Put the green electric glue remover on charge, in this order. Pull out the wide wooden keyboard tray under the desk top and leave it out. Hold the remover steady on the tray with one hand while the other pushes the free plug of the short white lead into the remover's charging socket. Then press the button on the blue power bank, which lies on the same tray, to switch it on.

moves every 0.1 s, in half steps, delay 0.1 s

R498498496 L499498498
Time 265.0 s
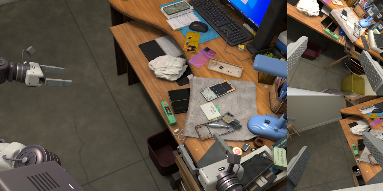C553 R539692355465520591593501536104e563722249 L428702428584546527545467417104e341703363

R498504496 L499502498
R499516498e500518500 L498516496e501518502
R501532497e501534502 L500532496e500536500
R501546497e500548500 L501546497e500546500
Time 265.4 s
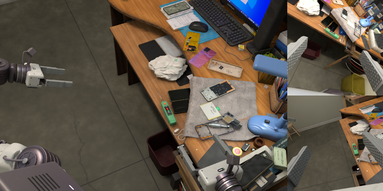C553 R539694355465520591593501536104e563723249 L428705427584546527545467417104e341704363

R499552498e497554497 L501552497e499550498
R498552496e497552497 L498550496e499548498
R498544496e500546500 L498544496e500546500
R500540496e501544502 L499540498e501544502
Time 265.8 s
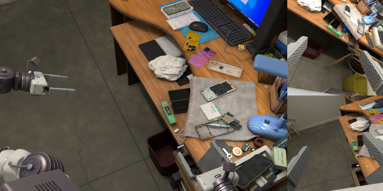C553 R539705355465520591593501536104e563733249 L428716427584546527545467417104e341714363

R499542498e501544502 L499542498e501544502
R499538498e501540502 L499536498e502540504
R499524498e503528503 L498524496e501532506
Re503512503
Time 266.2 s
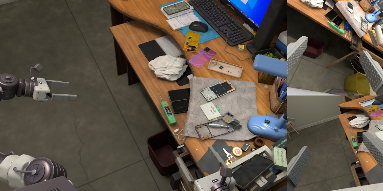C553 R539714355465520591593501536104e563744249 L428724428584546527545467417104e341725363

hold
hold
hold
hold
Le497492493
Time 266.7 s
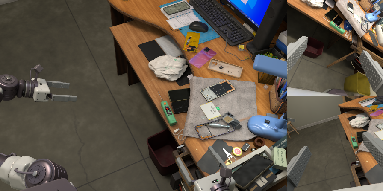C553 R539714355465520591593501536104e563744249 L428724427584546527545467417104e341725363

Le488466477
Le483448466
Le485436459
Le488434462
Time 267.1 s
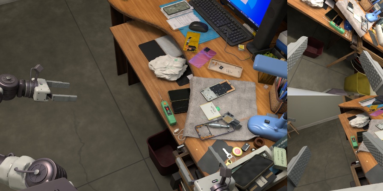C553 R539714355465520591593501536104e563744249 L428725427584546527545467417104e338716357

Le494430466
L499498498e497426468
Le502428473
Le505430476
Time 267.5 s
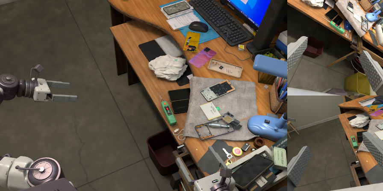C553 R539714355465520591593501536104e563744249 L428725427584546527545467417104e337700350

Le512426482
Le516424487
L499498498502500499466e520428491
R496504500 L505504502498498496500e515456504
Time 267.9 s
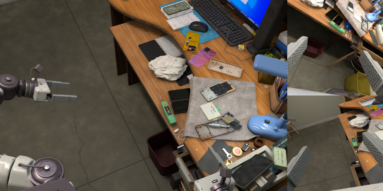C553 R539714355465520591593501536104e563744249 L428725427584546527545467417104e340685347

R492512506497502499500 L515514509495496493500e506494519
R483522516496504500500 L528526521491494489500
R476530525495506498500 L539540531487490484500
R468540533493508499500 L549550538482486479500
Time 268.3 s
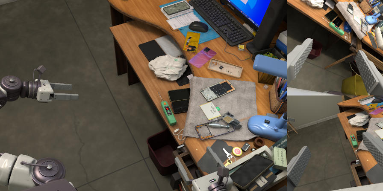C553 R537718358466522592594502534104e563746252 L432729431586543528545460420075e341688354

R466546536493510499500 L557558543481484476500
R460552539490512498500 L562562548478484474500
R459556541490512498500 L562564549478484474500
R455560543490512498500 L562566549478482474500
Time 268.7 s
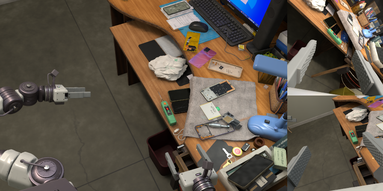C553 R531726365473527592596502528104e561749258 L443740439589534531545444431070e342699366

R455560543490512498500 L562566549478482474500
R457558542488512498500 L562564549478482474500
R458556544488510498500 L562564549478482474500
R458556544490510498500 L561564550478482474500
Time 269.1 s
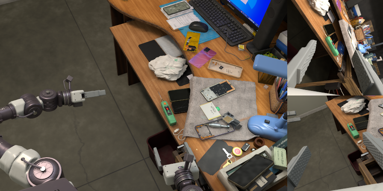C553 R521741376482536592598503518104e555754272 L458755451590521538539424449070e352715386

R457558542490512498500 L561564550476482475500
R457558542490512498500e454526556 L559566551476482475500
R457558542490512498500e450526556 L558564554479482476500
R459556541488512498500e451524553 L556562554481482476500
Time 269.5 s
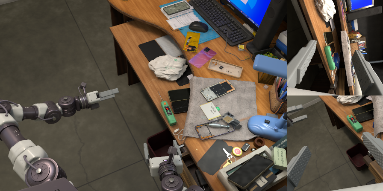C553 R512753386490542590599502510104e546759283 L470770462588512546530410468070e372719406

R457558542488512498500e449522550 L562566549478484474500e668530589
R459556541490510498500e450522545 L565568546477484473500e640570549
R459552537490510498500 L562568548477482473500e609592521
R464544533492510497500 L554560544478482474500e584590503
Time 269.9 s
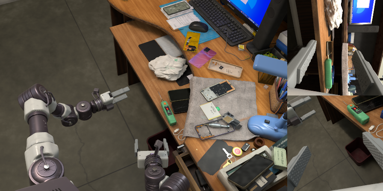C553 R503765395498550587600501502104e536764292 L483784473584505554516402485070e401730418

R469538529493510499500 L545554539480484478500e564586492
R476530521496506500500 L533542532487486484500e547570489
R482522514497504499500 L524532525491490489500
R490512507 L514516513493494494500
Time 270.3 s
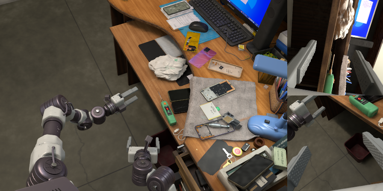C553 R498773401503554584600501497104e531765296 L492794480579501561503400497070e410742417

hold
R499496498500500500500 L498498501500498500500
hold
L499498498
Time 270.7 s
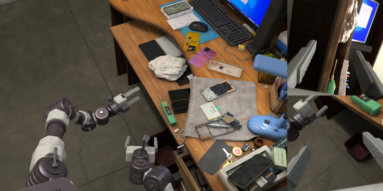C553 R496774402504554584600500496104e530765297 L494796483578500563500400500070e413745416

R501498497
hold
hold
R500496496 L498492496
hold
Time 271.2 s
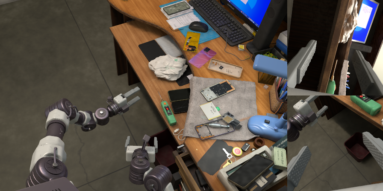C553 R497774402504554584600500496104e530765297 L494796482578500563500400500070e412745416

R498496496
L501498497
hold
L502496499500500500464
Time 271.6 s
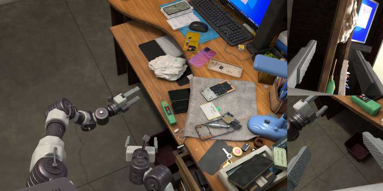C553 R497774402504554584600500496104e530765297 L494796482578500563500400500070e412745416

L509496501
L520496507
L539498516
L554498525
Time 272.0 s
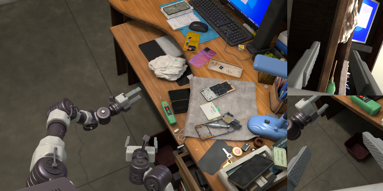C553 R497774402504554584600500496104e530765297 L496796484578500563500400500052e414745416

L563500525500498500500
L558498523500498500487
L544498516
L526498511
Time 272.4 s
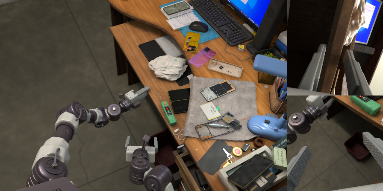C553 R497774402504554584600500496104e530765297 L510796490577500564500400500030e425750415

hold
L502496499
hold
L499496498500500500481
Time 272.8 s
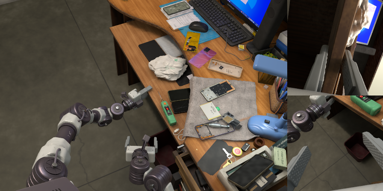C553 R497774402504554584600500496104e530765297 L511796490577500564500400500026e427751414

hold
hold
hold
hold
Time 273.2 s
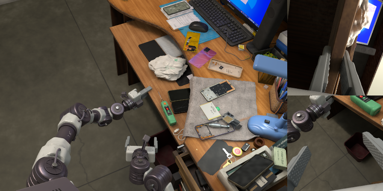C553 R497774402504554584600500496104e530765297 L511796490577500564500400500018e427751414

hold
hold
L498496496
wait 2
L487496490
L471496482
L444496470e460482508
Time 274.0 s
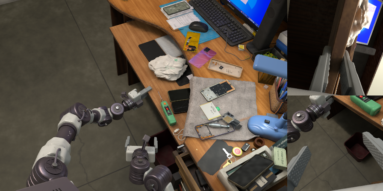C553 R497774402504554584600500496104e530765297 L510796490577500564500400500018e424750415

L424496460
L411496455
L408496452
L408496452
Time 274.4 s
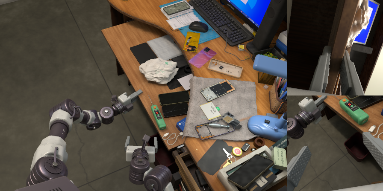C553 R496774402504554584600500496104e530765297 L494796483576500564500400500018e411745416

L414496456
L432496464
L451496473
L470496480
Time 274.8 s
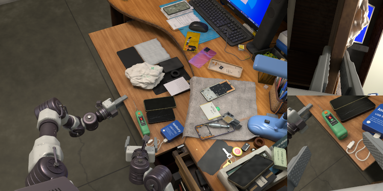C553 R496774402504554584600500496104e530765297 L477796475576500565500400500018e400742415

L478496485
L486496488e485502496
hold
hold
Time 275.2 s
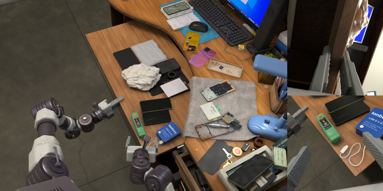C553 R497774402504554584600500496104e530766297 L475796474576500564500400500018e399742414

hold
L489496489500502500526
hold
R498496496 L486496488
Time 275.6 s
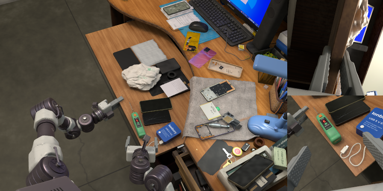C553 R496774402504554584600500496104e530765297 L473796473576500565500400500023e397742414

R504500498 L479498487
L460494473497504503500
L448486464492506508505
L463470464485510515500
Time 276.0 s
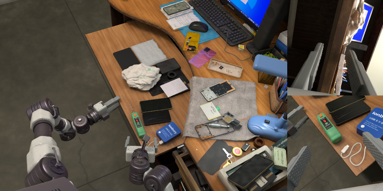C553 R497774402504554584600500496104e530765297 L467795469578502563502400502045e391737413

L488460466478514520500
L508458468475516524500
L516462467473518524500
L521466467472520525500
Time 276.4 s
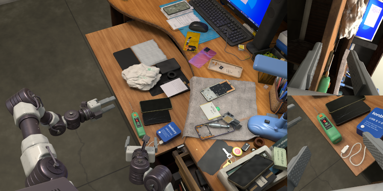C553 R497774402504554584600500496104e530765297 L465788463581523554517403516049e377717410

L524472466472520525500
R501498497 L527478467473518524500
L531482465474518526500
L533488466474518526500
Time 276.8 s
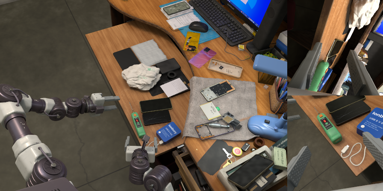C553 R497774402504554584600500496104e530765297 L470784456581546536536412531049e370709405

L534490464473518524500
L534490464472516525500
R499498498500500500460 L533492464472516527500
R498496496500500500460 L533490464474518526500
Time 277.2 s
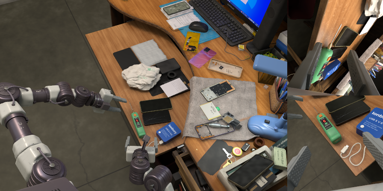C553 R497774402504554584600500496104e530765297 L477781449574565516555427541049e375710408

R498496496500500500460 L532490463474518526500
R499498498500500500460 L530490463474516526500
R499500498500502500460 L532488463474518526500
R503504501500504500460 L529492461473518524500
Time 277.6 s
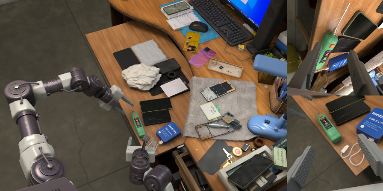C553 R497774402504555584600500495075e530765297 L484779442562578494572447545049e389715416

R503508503498510501466 L527494460472518525500
R508516509494520502500 L524500459472518527500
R509524516493528503500 L524502459474518526500e613486521
R513532521492534501500 L519508457474518526500e611466516
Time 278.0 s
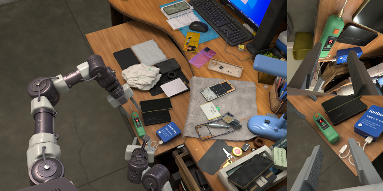C553 R498777404512557581599501485039e526766300 L490778434545584471585469543049e410717422

R515536520490536502500 L515510459474518526500e615456510
R516534517490536502500e471484534 L512514462475516524500e612456502
R513530514492532501500e475476533 L509512470480514519500e606462494
R508518509496524500500 L503508477487510514500e583474491
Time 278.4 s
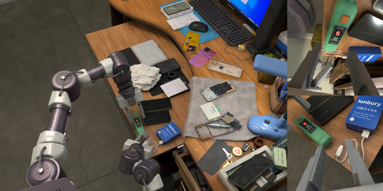C553 R501785408530563572592501461037e520763307 L493781427526583451593492536049e432708423

R504514505496516502500 L501506482491506510500e561488489
L500502489496502506500
R499500498500502500500
hold
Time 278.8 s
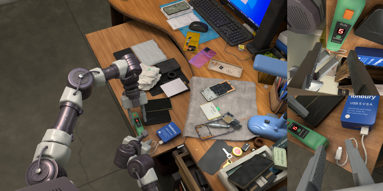C553 R502787410536565567588500452037e518762309 L494782424519582446595500532049e439706421

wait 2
L498498496
hold
L498500494
hold
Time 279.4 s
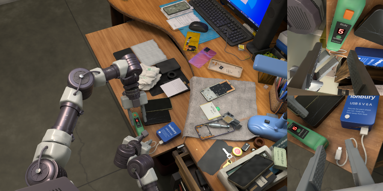C553 R502787410537564567588500452037e518762309 L494782424518582446595500532049e439706422

hold
hold
L498506496
L498514496
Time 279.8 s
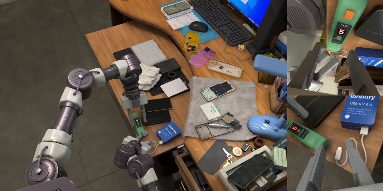C553 R502787410537564567588500452037e518762309 L494783424518582446595500532049e439706422

L498526496e507506497
L499534498e508506499
L499530498e509508501
L500520496500500500466e510506498
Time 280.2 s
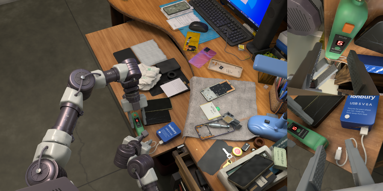C553 R502787410537564567588500452037e518763309 L493790424518582446595500532049e439708422

L500510496e510506498
R499498498500500500486 L499504498
R499504498 L499502498
R500512500
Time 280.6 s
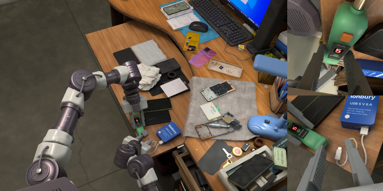C553 R502787410537564567588500452033e518763309 L494791424518582445595501532035e440708422

R502518499 L497500499
R502520499 L496500502
R500518500 L496500502
R500516500
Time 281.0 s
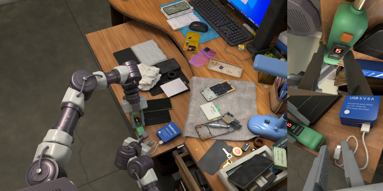C553 R502792410537564567588500452023e519762309 L493791425518582445595501532034e440708421

R498510501
R496502502500500500494
R496500502
R500502500500500500479
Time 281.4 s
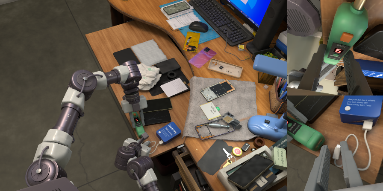C553 R502794411537564567588500452017e519761309 L493791425518582445595501532034e440708421

R502502499
R502502499
hold
hold
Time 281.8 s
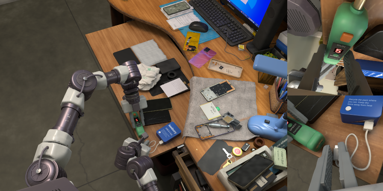C553 R502794411537564567588500452012e519761309 L493791425518582445595500532034e440708421

R499500498500500500506
R497496499
R495496498
R493496499
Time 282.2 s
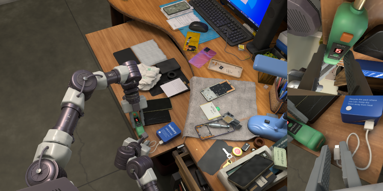C553 R502793411537564567588500452018e519761309 L493791425518582445595501532034e440708421

R495500498
R497502499
R499502498
hold
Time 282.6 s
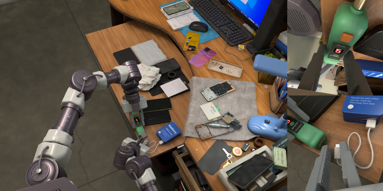C553 R501794411537564567588500452018e519761310 L493791425518582445595501532034e440708421

hold
R501498497500500500481
hold
R499500498
hold
R499498498
hold
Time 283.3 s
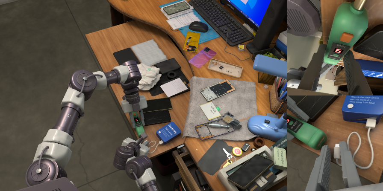C553 R501794411537564567588500452018e519761310 L493791425518582445595501532034e440708421

hold
hold
hold
hold
